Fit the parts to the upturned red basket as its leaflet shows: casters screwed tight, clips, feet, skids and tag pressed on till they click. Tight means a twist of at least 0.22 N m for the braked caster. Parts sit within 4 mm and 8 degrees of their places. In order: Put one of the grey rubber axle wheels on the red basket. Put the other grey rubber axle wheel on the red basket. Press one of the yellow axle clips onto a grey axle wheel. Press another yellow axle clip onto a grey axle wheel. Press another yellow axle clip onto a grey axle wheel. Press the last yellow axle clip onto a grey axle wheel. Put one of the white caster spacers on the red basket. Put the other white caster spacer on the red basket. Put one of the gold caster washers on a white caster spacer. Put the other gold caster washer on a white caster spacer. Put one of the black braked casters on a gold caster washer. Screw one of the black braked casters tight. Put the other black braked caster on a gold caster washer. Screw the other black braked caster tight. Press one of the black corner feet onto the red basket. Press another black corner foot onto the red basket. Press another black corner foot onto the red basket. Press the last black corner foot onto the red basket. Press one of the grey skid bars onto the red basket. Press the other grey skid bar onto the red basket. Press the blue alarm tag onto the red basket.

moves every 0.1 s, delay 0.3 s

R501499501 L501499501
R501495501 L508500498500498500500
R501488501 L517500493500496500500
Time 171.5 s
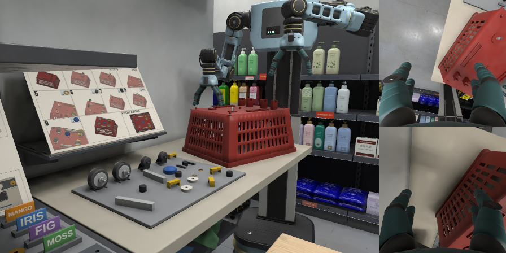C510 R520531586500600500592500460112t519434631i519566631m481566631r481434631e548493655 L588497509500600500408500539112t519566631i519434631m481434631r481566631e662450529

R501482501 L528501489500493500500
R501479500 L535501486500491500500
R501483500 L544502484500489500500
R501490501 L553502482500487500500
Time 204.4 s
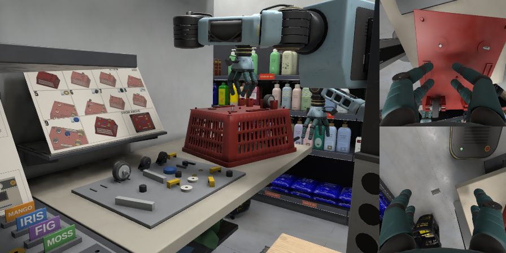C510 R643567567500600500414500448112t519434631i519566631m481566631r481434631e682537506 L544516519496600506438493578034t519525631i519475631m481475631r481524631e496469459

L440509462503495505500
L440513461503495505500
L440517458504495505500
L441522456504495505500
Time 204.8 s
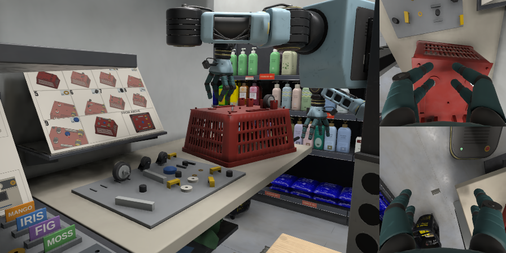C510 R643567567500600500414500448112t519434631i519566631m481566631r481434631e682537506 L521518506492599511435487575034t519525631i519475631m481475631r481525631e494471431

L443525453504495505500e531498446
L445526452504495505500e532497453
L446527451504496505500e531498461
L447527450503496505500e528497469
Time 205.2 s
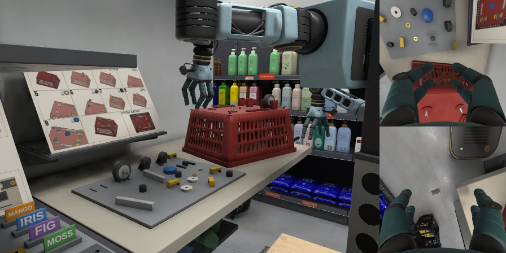C510 R643567567500600500414500448112t519434631i519566631m481566631r481434631e682537506 L500524492487598515431480570033t519525631i519475631m481475631r481525631e502470408

L447528450503495505500e523497477
L447528450503495505500e519498482
L447528451503496505500e514499487
L447528451502496505500
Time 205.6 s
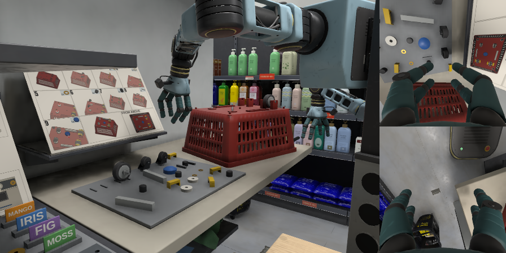C510 R643567567500600500414500448112t519434631i519566631m481566631r481434631e682537506 L480534476481596519429474565033t519525631i519475631m481475631r481525631e512469394

L451527454502497505500
L457525460501497504500
L467521469501498503500
L478517479
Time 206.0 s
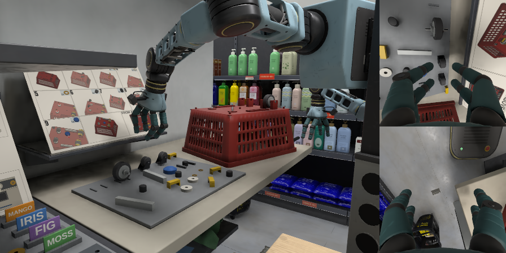C510 R643567567500600500414500448112t519434631i519566631m481566631r481434631e682537506 L461544460476595521427468560033t519525631i519475631m481475631r481525631e517469389

L488511488
L495505494
hold
hold
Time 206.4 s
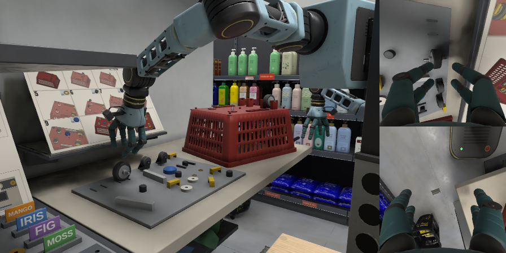C510 R643567567500600500414500448112t519434631i519566631m481566631r481434631e682537506 L448552449473594522426465558033t519525631i519475631m481475631r481525631e516469390

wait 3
L502499501
L503499502
hold
hold
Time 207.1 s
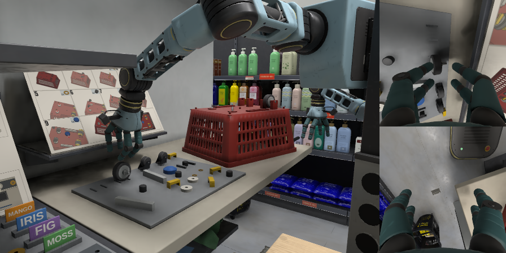C510 R643567567500600500414500448112t519434631i519566631m481566631r481434631e682537506 L446553447473594522427465558033t519525631i519475631m481475631r481525631e515470390

hold
L501504500
L501510499
L501515499
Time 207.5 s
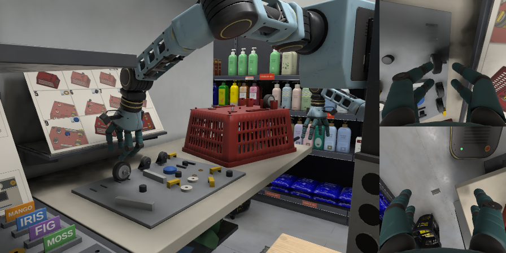C510 R643567567500600500414500448112t519434631i519566631m481566631r481434631e682537506 L447553448473594522427465558033t519525631i519475631m481475631r481525631e515470390

L501517499
L501517500
L501516500e495505504
L501514500
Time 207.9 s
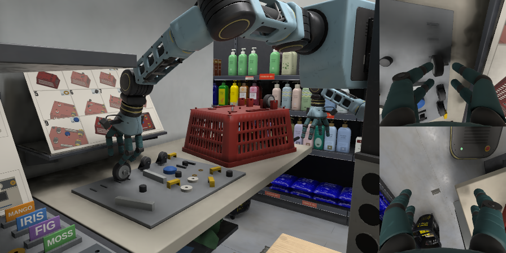C510 R643567567500600500414500448112t519434631i519566631m481566631r481434631e682537506 L447557447473594522427465558033t519525631i519475631m481475631r481525631e514470391

L501512500500501501500
hold
hold
hold
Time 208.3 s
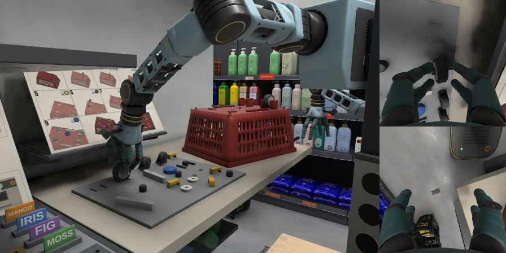C510 R643567567500600500414500448112t519434631i519566631m481566631r481434631e682537506 L447563448473594522427465558033t519525631i519475631m481475631r481525631e512471393

Lt500494500i500506500m500506500r500495500
Lt500495500i500504500m500504500r500496500
Lt500492498i500513496m500514496r500487497
Lt500496500i500505500m500505500r500497500
Lt500496500i500504500m500505500r500496500
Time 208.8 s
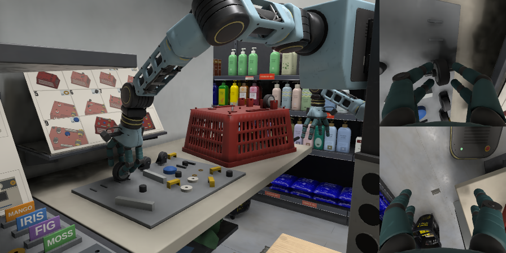C510 R643567567500600500414500448112t519434631i519566631m481566631r481434631e682538507 L447564448472593522427464559032t519524631i519476631m481476631r481524631e512471394

Lt500494498i500510497m500510497r500490497
Lt500483492i500526487m500527487r500473487
L501500500t500474485i500539474m500539473r500461474
Lt500475486i500539473m500540472r500462474
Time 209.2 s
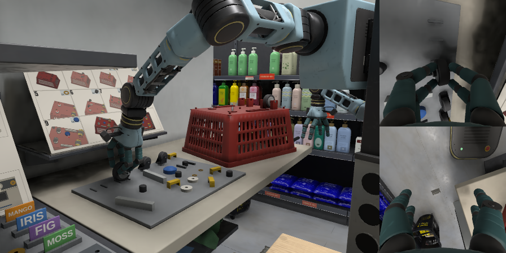C510 R643567567500600500414500448112t519434631i519566631m481566631r481434631e682538507 L447564448472593522427464559020t519518631i519482631m481482631r481519631e512471394

Lt500477488r500464476
Li500539473
Lr500465477
hold
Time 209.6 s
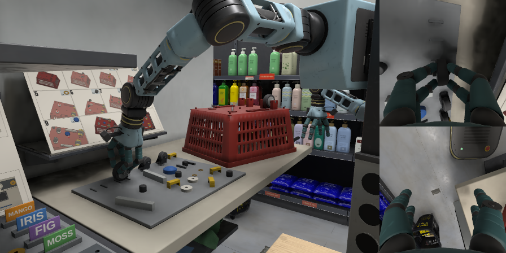C510 R643567567500600500414500448112t519434631i519566631m481566631r481434631e682538507 L447564447472594522427465559014t519514628i519484630m481484630r481514629e512471394

hold
L501494500
L503487501
L510479507500503500500
L519472516500507500500
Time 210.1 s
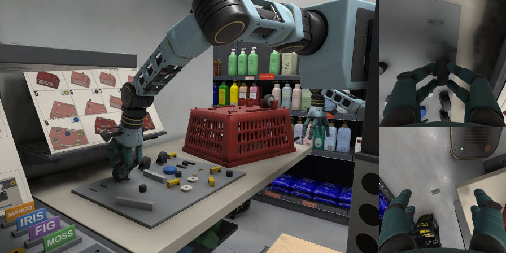C510 R643567567500600500414500448112t519434631i519566631m481566631r481434631e682538507 L447564448472594522427465559014t519514628i519484630m481484630r481514629e512471394

L530466527499516499500
L539462536499524499500e510499490
L545460542498533498500
L547459545498538498500
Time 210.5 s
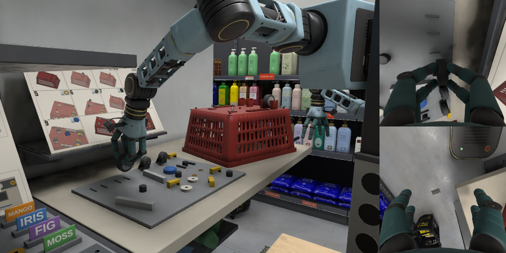C510 R643567567500600500414500448112t519434631i519566631m481566631r481434631e682538507 L451557451474594523430465562014t519514628i519484630m481484630r481514629e514470392

L548460546498542498500t500479490m500540472r500465478
L548461546498543498500
L547463546498544499500
L546465547497544499500
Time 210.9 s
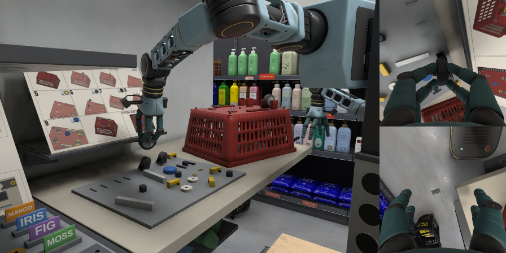C510 R643567567500600500414500448112t519434631i519566631m481566631r481434631e682537506 L466544465485595528458468585014t519514628i519484630m481484630r481514629e516469389

L547468548497545499500
L548471550497545500500
L550473552498544500500
L552474553498543501500
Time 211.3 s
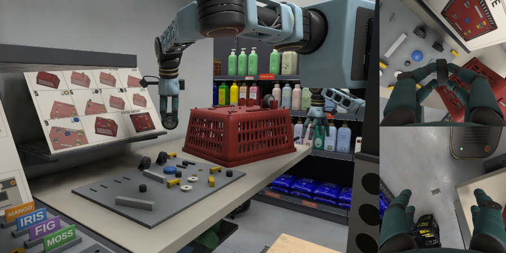C510 R643567567500600500414500448112t519434631i519566631m481566631r481434631e682537506 L482531481501596529507471596014t519514628i519484630m481484630r481514629e512469394

L553475553498541501500
Re500500501 L553476552499537501500i500540472m500540471e475498565
L548479548499530500500
L541483541499523501500
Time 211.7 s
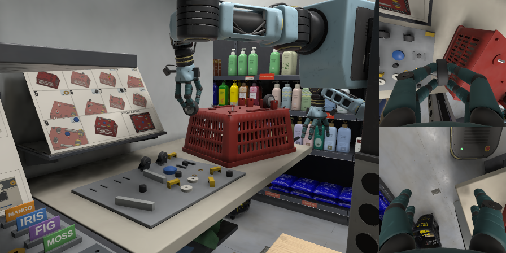C510 R643567567500600500414500448112t519434631i519566631m481566631r481434631e682537506 L499522499514597521555475580014t519514628i519484630m481484630r481514629e501470409

L531491530500514500500
L522496519
L512499509
hold
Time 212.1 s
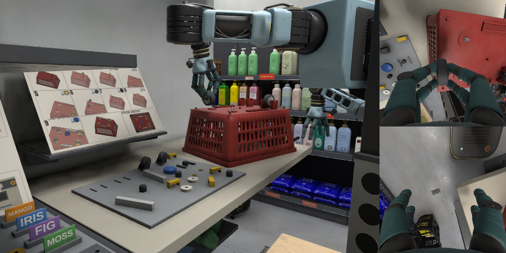C510 R643567567500600500414500449112t519434631i519566631m481566631r481434631e682537506 L516515515519597513579478556014t519514628i519484630m481484630r481514629e494470431

hold
hold
hold
hold
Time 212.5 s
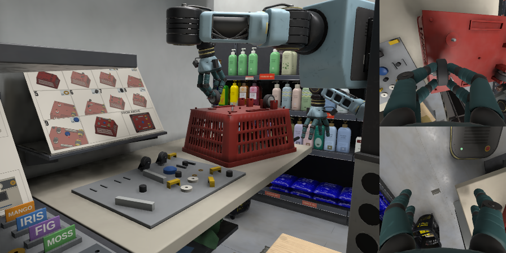C510 R643567567500600500414500448112t519434631i519566631m481566631r481434631e682537506 L520515519519597513581477554014t519514628i519484630m481484630r481514629e493469437

L500500499
hold
Lt500480491i500540471m500540470r500466479
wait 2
L501504499499500503500
L500509500497500505500
L501512500496500506500
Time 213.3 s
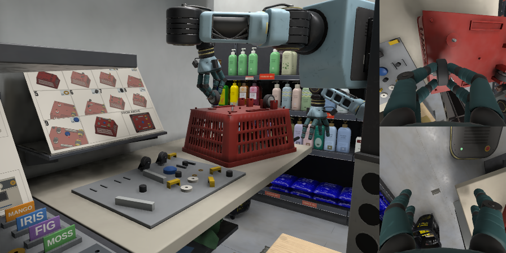C510 R643567567500600500414500448112t519434631i519566631m481566631r481434631e682537506 L520515519520597513581477554014t519514629i519484630m481484630r481514629e493470437

L501513501496500506500
L501511500497500504500
L501509499
hold
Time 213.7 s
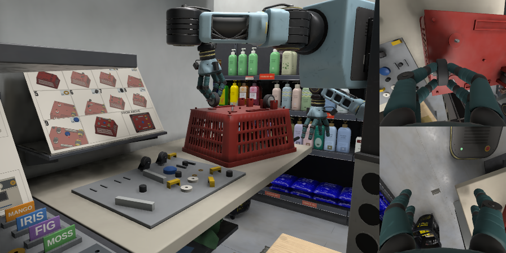C510 R643567567500600500414500448112t519434631i519566631m481566631r481434631e682537506 L519518519515598510582482555014t519514629i519484630m481484630r481514629e493470439

L501502499
L501500499
hold
hold
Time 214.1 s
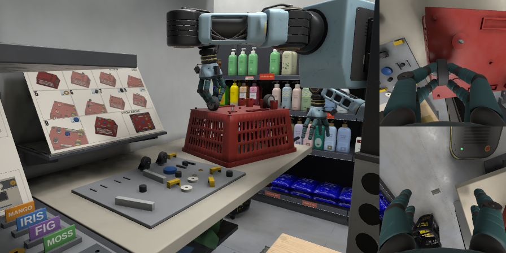C510 R643567567500600500414500448112t519434631i519566631m481566631r481434631e682537506 L519521519512599508582486555014t519514629i519484630m481484630r481514629e493471441

Lt500489496i500523489m500524488r500481492
Lt500499500i500500501m500501500r500500499
Lt500502500i500498500m500498500r500502500
Lt500503500i500497500m500497500r500503500
hold
Li500499499
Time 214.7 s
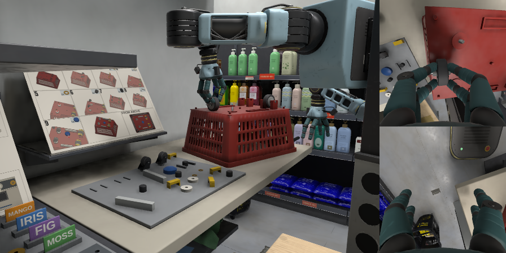C510 R643567567500600500414500448112t519434631i519566631m481566631r481434631e682537506 L519522519512599508582486555016t519515629i519483631m481483631r481515629e493471441

hold
Lt500501501i500498500m500498500r500501501
L501496499t500503501m500497500r500503501
L500490499t500504501i500497500r500504501
L499483500500500501500t500506501i500496501m500496500r500506501
L498476501499500501500t500505501
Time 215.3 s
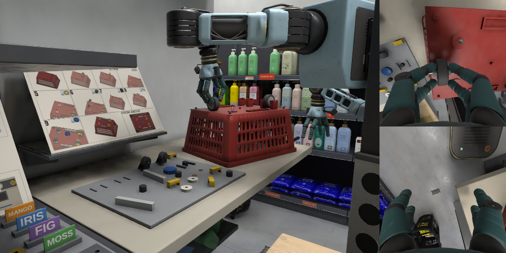C510 R643567567500600500414500448112t519434631i519566631m481566631r481434631e682537506 L519522519512599508582486555022t519518629i519480630m481480631r481518629e493471441

L499475502497500504500
L499479502494499510500
L501485501493499512500i500499500
L504490499
